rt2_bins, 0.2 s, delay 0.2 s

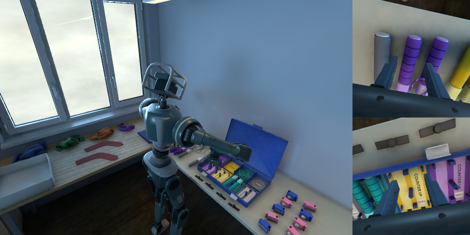R 307 -220 103, 1 1 -100, -1 100 1, 45. L 286 218 71, -1 1 -100, 3 100 1, 46. Base. Camera -545 -893 1064, 54 72 -44, 80 -61 -1

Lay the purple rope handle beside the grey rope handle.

0 128 128 128 128 128 128 150 127 128 113 128 128 128 147 128 128 128
